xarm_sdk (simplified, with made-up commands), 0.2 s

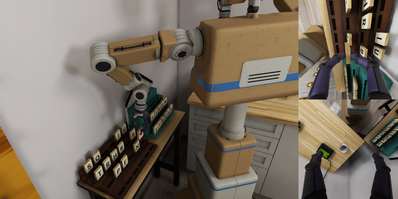R 397 -101 1304, 0 0 -100, 0 100 0, 126, tips 0 -74 146, 0 74 147. L 128 458 970, 8 10 -99, 61 78 13, 7, tips 0 12 145, 0 -12 146. Base. Camera -705 515 1646, 85 -12 -51, -18 -98 -6
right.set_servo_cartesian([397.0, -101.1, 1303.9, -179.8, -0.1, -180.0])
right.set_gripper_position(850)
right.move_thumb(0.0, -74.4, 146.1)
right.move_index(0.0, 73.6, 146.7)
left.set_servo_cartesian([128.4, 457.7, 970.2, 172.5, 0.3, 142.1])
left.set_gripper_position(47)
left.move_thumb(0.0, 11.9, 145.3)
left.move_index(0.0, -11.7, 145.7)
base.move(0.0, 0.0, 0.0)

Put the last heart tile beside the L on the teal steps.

right.set_servo_cartesian([396.8, -101.3, 1303.8, -179.9, -0.1, -180.0])
left.set_servo_cartesian([180.3, 432.2, 968.9, 172.7, -0.1, 142.1])
left.set_gripper_position(0)
left.move_thumb(0.0, 2.9, 141.8)
left.move_index(0.0, 1.7, 139.7)
